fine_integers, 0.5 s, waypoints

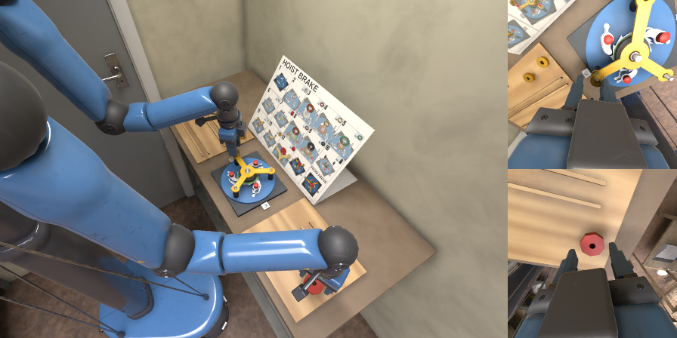R 434 -436 64, 0 1 -100, 39 -92 -1, 60. L 456 33 96, 6 1 -100, -68 -73 -5, 33. Base. Camera 210 -523 790, 30 52 -80, 86 -51 -1
43440,-43576,6411,-30748,-6161,13,6046,45606,3284,9590,-28870,11389,-841,3323,0,0,0

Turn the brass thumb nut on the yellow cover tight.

43407,-43420,6561,-30768,-6164,12,6046,48581,3899,8790,-29612,11600,763,3371,-9,52,6
